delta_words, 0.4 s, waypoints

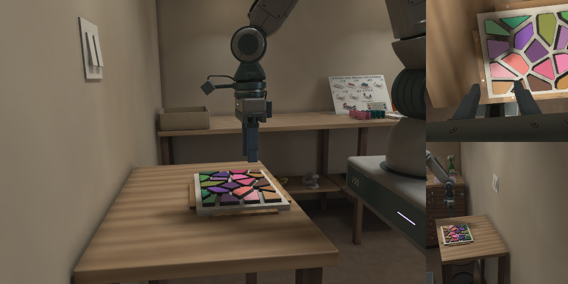R 74 163 671, 0 100 0, -7 0 100, 50. Base. Camera 288, -1 20 98, 100 3 0

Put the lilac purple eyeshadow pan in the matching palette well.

R right 6 up 7 near 1 tipaway 0 B500500500
